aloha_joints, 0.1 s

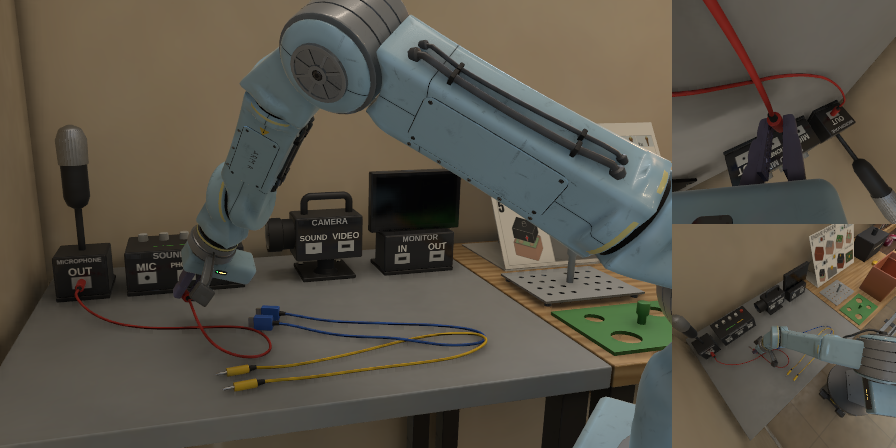R joints -24 55 -38 90 81 33 -47, 748 21 56, 59 7 -80, 39 84 37, 12. Torso joints 452. Camera 62 598 372, 56 -79 -24, -82 -58 0
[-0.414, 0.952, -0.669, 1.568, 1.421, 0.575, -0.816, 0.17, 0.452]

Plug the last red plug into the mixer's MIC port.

[-0.389, 1.034, -0.707, 1.434, 1.424, 0.562, -0.530, 0.00, 0.453]
